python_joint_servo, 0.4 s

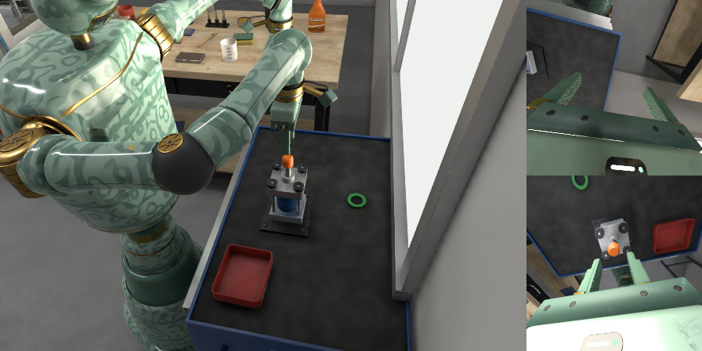R joints 105 9 -85 82 -121 121 -148, 456 3 246, 0 0 -100, 1 -100 0, 45. L joints 122 70 -106 119 143 -117 87, 376 333 222, 0 0 -100, 0 100 0, 110. Torso joints 423. Base. Camera 575 -636 795, -19 68 -71, 97 22 -5
right.servo_j([1.835, 0.158, -1.486, 1.423, -2.115, 2.120, -2.591])
right.gripper.move(0.045)
left.servo_j([2.127, 1.226, -1.847, 2.073, 2.488, -2.039, 1.518])
left.gripper.move(0.110)
torso.move(0.423)
base.move(0.000, 0.000, 0.000)

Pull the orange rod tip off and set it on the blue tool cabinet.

right.servo_j([1.768, 0.167, -1.504, 1.458, -2.140, 2.058, -2.542])
